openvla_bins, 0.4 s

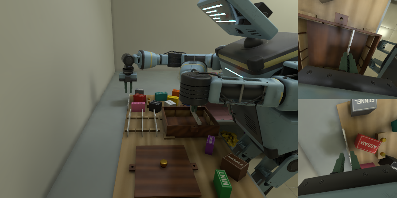R -135 -53 1188, -2 91 40, 100 0 5, 19. L 239 53 944, 7 91 40, 100 -8 0, 3. Base. Camera 511, 2 -92 -39

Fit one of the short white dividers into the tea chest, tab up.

128 128 128 128 128 128 45 131 130 129 127 124 137 9 128 128 128
